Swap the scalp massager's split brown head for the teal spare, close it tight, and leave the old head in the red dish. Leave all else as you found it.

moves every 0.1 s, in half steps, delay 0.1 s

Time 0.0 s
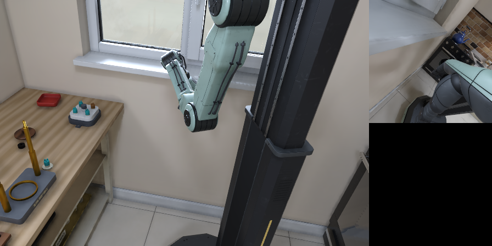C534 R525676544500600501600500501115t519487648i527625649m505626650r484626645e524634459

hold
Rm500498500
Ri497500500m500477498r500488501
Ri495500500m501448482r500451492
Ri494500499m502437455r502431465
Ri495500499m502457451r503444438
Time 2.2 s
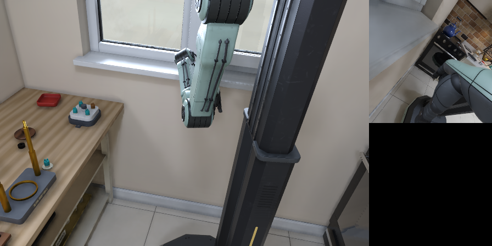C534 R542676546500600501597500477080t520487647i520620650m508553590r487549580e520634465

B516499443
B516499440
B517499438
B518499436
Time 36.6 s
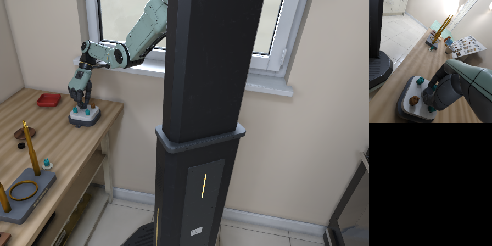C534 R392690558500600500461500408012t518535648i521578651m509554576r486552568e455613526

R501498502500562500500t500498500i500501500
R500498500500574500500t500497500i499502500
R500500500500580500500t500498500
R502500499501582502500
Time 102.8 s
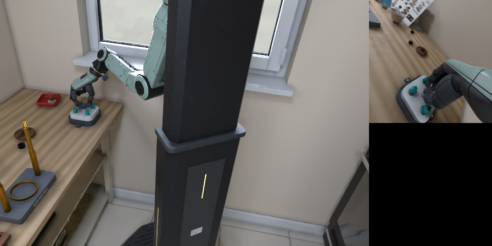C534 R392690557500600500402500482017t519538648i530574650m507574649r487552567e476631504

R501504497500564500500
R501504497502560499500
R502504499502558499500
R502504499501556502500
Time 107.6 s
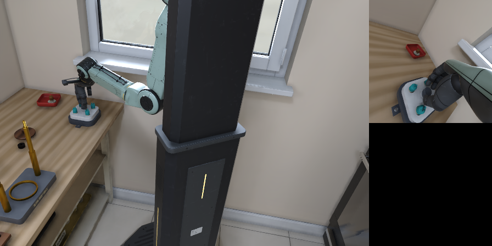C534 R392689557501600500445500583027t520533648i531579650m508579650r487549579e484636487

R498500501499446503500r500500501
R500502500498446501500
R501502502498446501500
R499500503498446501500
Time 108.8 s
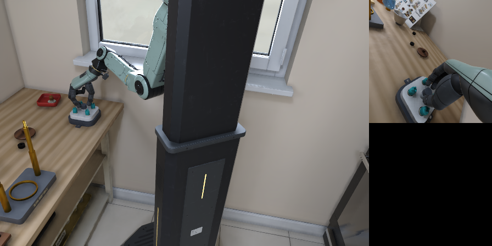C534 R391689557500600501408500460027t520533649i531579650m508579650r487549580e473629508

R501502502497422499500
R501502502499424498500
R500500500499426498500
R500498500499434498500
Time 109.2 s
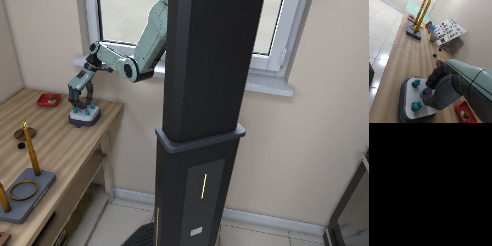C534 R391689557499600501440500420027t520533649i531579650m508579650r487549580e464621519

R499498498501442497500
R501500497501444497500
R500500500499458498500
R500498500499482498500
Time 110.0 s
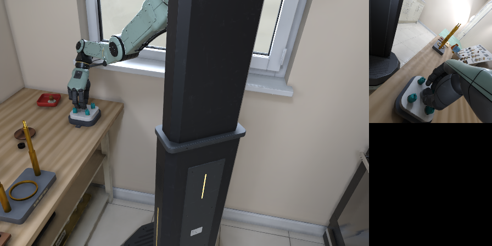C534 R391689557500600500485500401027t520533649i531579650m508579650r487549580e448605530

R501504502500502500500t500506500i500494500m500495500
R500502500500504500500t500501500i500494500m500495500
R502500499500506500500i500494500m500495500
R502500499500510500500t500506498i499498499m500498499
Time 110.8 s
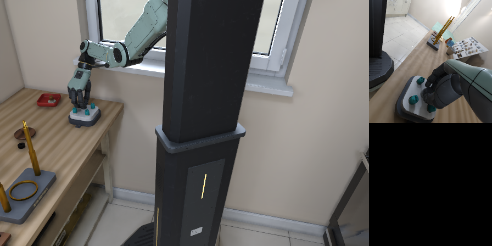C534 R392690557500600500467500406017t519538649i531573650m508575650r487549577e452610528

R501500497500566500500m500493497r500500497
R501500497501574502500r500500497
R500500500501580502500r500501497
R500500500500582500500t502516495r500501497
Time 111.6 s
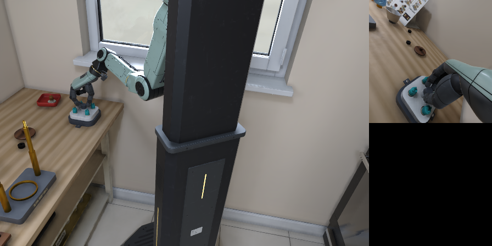C534 R392690557500600499400500495017t519538649i531573650m508575650r487551569e479633500

R500500500503562501500r500501498
R500500500503560501500
R500500500502556499500
R498500501502552499500
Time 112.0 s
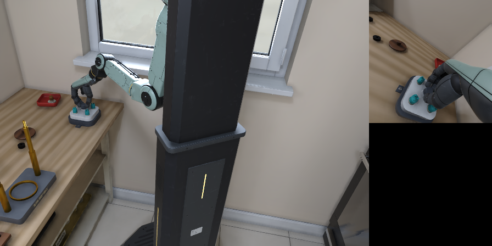C534 R392690557500600500406500535017t519538649i531574650m508575650r487551567e483635493

R498500501502552499500
R500498500501552502500
R500500500501552502500
R501500502502554499500
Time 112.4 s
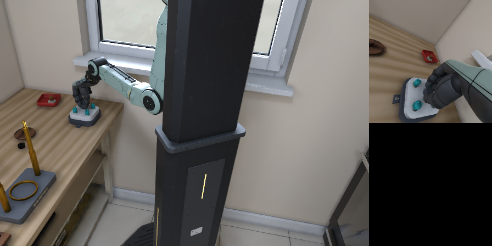C534 R391690557499600500431500573017t519538649i531573650m508575649r487551567e485636487

R501498502501554497500
R500500500500556500500
R500500500500558500500
R501498502500560500500
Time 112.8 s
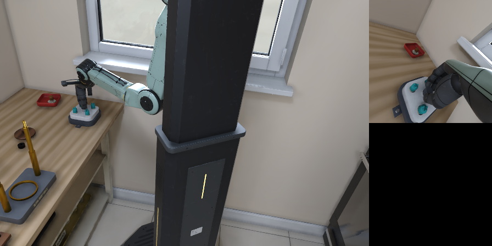C534 R391690557499600500468500595017t520538649i531574650m508575649r487551567e481635487

R501500502499564498500
R501500502499570498500
R501500502499574498500
R501500502499578498500t500515496
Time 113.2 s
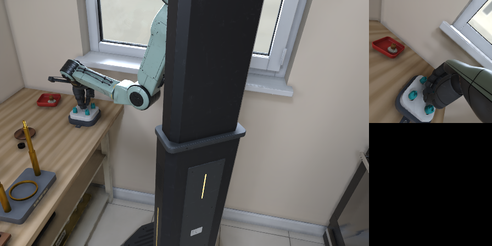C534 R391690557499600500521500598017t520538649i531574650m508574649r487551567e468632491

R501500502499580498500
R503500501499582498500
R502500499499580498500
R502498499499578498500
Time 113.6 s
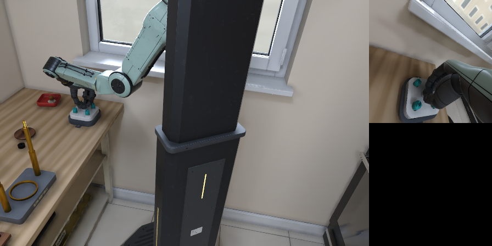C534 R391690557499600501574500567017t519537649i530573650m508574649r487551567e450622498

R503498501499570498500
R503498501497560499500
R502498499497554499500
R502498499497548499500
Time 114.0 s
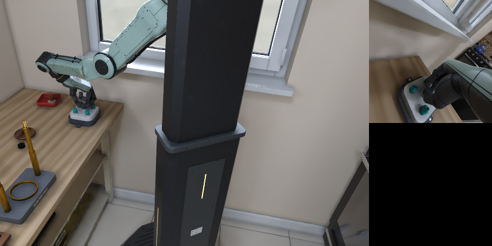C534 R391690557500600501597500525017t519537649i530573649m508574649r487551567e436609508

R502498499498528501500
hold
hold
R502498499500502500500t501512497i499495499m500496499
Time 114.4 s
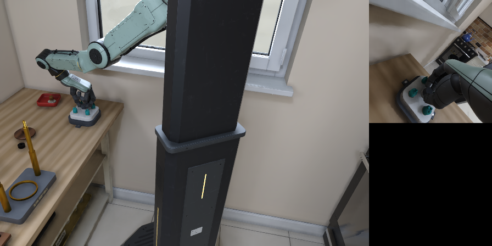C534 R391690557500600501599500512017t519537649i530573649m508574649r487551567e434605511

R502500499500500500500t500503500i500499500m500499500
R500498500498488501500t500499500i500501500m500500499
R502498499498472501500m500501500
R502498499500452500500i500501500m500501500
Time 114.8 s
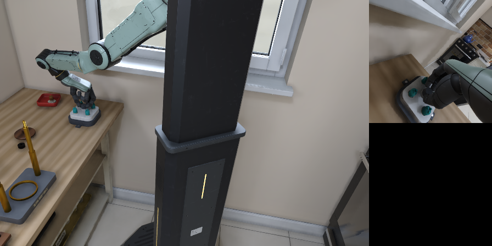C534 R392689557500600500598500521021t519535649i531574650m508575649r487551567e436608509

R499496498500438500500t500500499i500501500m500502500
R499498498500432500500t499498500i500503500m500504500
R500500500501426502500t499497500i500503500m500502500
R500500500501424502500m500501500r500499502
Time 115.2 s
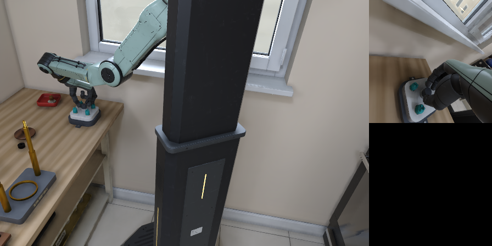C534 R391689557500600499580500560024t519533649i531576650m508578649r487551567e445618502

R500498500503420501500t501499500i500502500m500501500r500498506
R500500500503416501500t501501500r500497508
R500500500501418502500r500498508
R500500500501422502500r500499506
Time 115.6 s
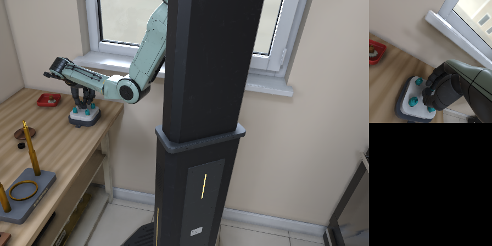C534 R392689557501600499531500595027t519532649i531579650m508579649r487548574e462629493

R500500500501424502500r500500504
R500500500501430502500
R500498500502436503500
R500498500500440504500
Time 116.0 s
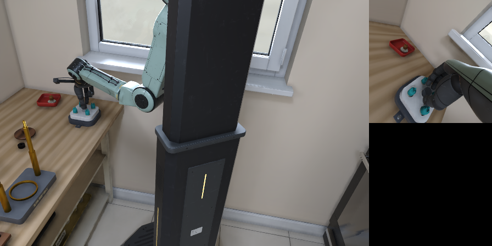C534 R392689557501600500471500596027t519533649i531579650m508579650r487548579e479635488

R500498500499442503500
R498498501501442502500
R498498501501444502500
R498498501501446502500
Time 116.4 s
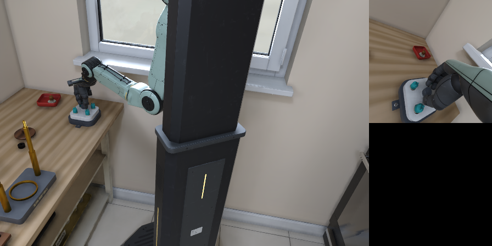C534 R392689557501600500437501578027t519533649i531579650m508579650r487548579e484636487

R500498500499446503500
R501498502499446503500
R501498502500446500500
R498500501500446500500
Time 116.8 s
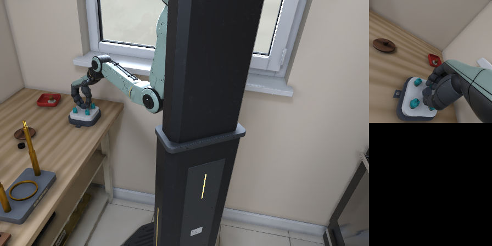C534 R392689557501600501409500540027t519533649i531579650m508579650r487548579e484636491

R498500501498444501500
R501500502498438501500
R501498502498436501500
R498498501500434500500
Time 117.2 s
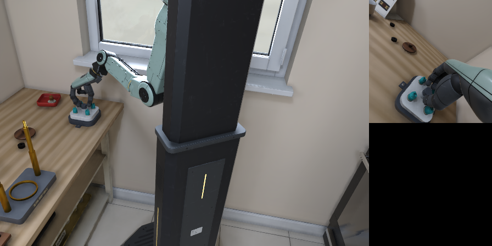C534 R392689557500600501400500501027t519533649i531579650m508579650r487548579e481634497

R498500501499430498500
R500502500499424498500
R501502502497422499500
R499500503497422499500
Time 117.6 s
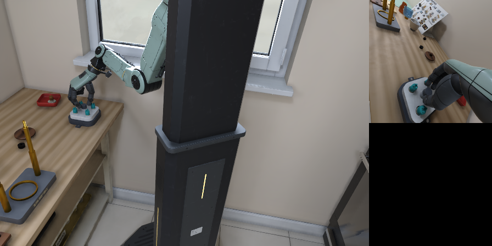C534 R392689557500600501415500448027t519533649i531579650m508579650r487548579e472628510

R498500501499424498500
R500500500501430497500
R500500500499438498500
R500500500499444498500
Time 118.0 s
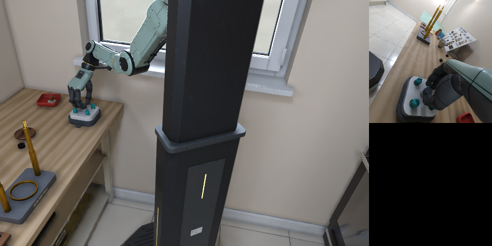C534 R391690557499600500456500410027t519533649i531579650m508579650r487548579e459616523

R500498500501448497500
R500498500501468497500
R499498498500488500500
R502500499500498500500
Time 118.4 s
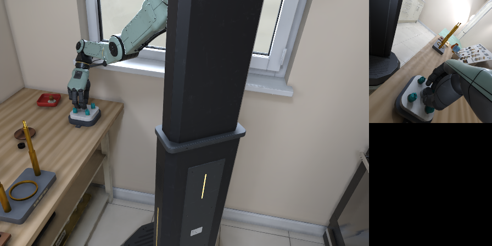C534 R391690557500600500485500401027t519533649i531579650m508579650r487548579e448605530

hold
Rt500503499i500499500m500499500
R500500500500502500500t500506499i500496500m500496500
R500502500t500506500i500495500
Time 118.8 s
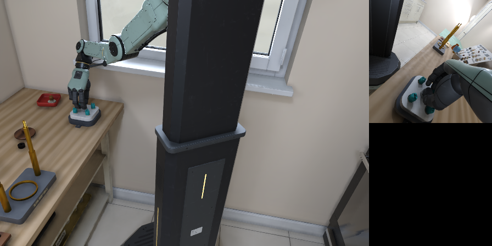C534 R392690557500600500485500401025t519534649i531578650m508578650r487548579e448605530

R500502500500504500500t500499500i500495500m500496500
R500500500500506500500i500495500m500496500
R502500499500510500500i500501500m500495500
R500500500500514500500t501507499i500498499m500499499
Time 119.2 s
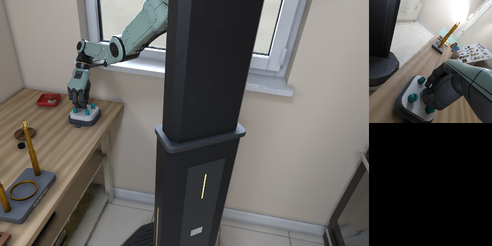C534 R392690557500600500480500402021t519533649i531573650m508573650r487548579e449607529

R500502500500524500500t502514497i499496498m500498498r500501497
R500500500500538500500t502515497i499494499m500497498r500500496
R502500499500552500500t501512497
R502500499500564500500t502513496i499493498m500495498r500500497
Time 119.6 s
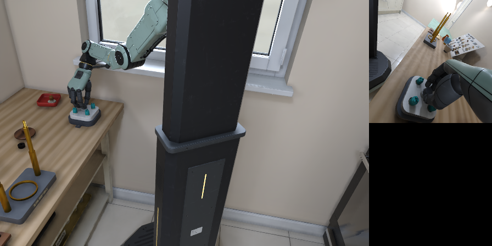C534 R392690557501600500453500412018t519537649i531573650m508574649r487548576e457615524

R502500499501574502500t502515496i499492497m500494497r500500497
R500502500501580502500r500500497
R500500500501582502500r500501497
R500500500501580502500t503515496m499493498r500501497
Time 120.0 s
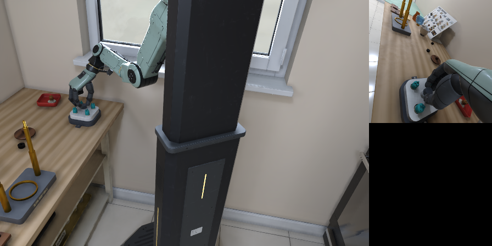C534 R392690557501600500416501446017t518537648i531573650m509575649r487549572e468625515

R500500500501576502500
R500500500501570502500r500501497
R500500500501566502500
R500500500502562499500
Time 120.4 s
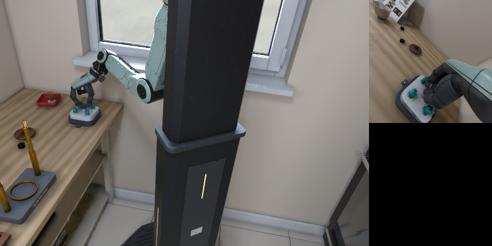C534 R392690557500600499400500500017t519537648i531573650m508574650r487550569e479633501

R500500500502560499500r500502499
R500500500503556501500
R500500500503554501500
R500500500502552499500
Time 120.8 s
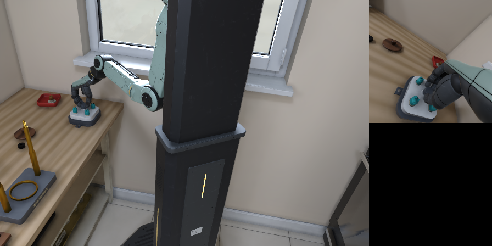C534 R392690557500600500410500544017t519538648i532573650m508574650r487552567e484635492

R500500500502552499500
R500500500500552500500
R500500500500552500500
R500500500502554499500
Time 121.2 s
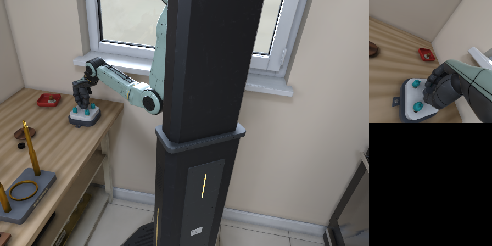C534 R392690557500600499434500575017t519538648i532573650m508574650r487552567e485636488

R500500500502556499500
R501500502500558500500
R501500502500560500500
R500500500500564500500
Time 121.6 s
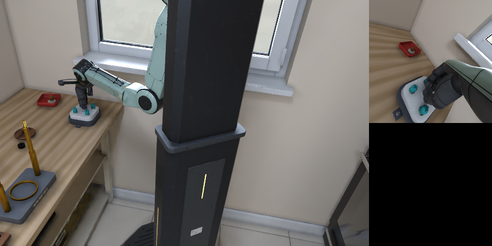C534 R391690557500600500479500598017t519537648i532573650m508574650r487552567e479635488

R500500500499568498500
R501500502499572498500
R501500502499578498500
R502500499499582498500
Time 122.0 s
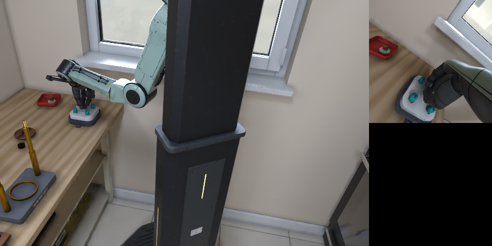C534 R391690557499600500534500594017t520537649i532573650m508573649r487552567e464630492

R503500501499582498500
R501500502499580498500
R501500502499578498500
R503500501499570498500
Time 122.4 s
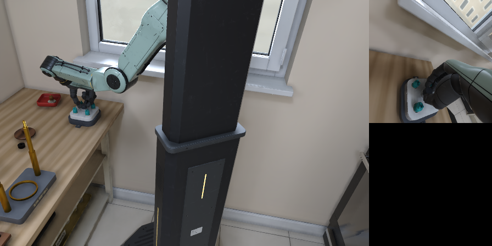C534 R391690557500600501583500556017t519537649i531573650m508573649r487552567e446619501

R503500501497560499500
R503500501498554501500
R503500501498550501500
R503500501498532501500
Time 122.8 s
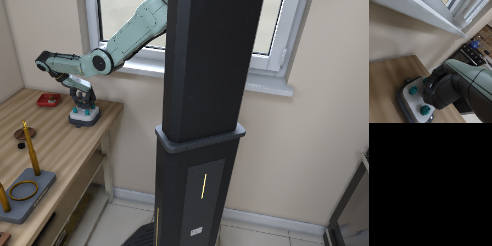C534 R391690557500600501598500521017t519537649i531572650m508573649r487552567e437609507

hold
hold
R502498499500500500500
hold
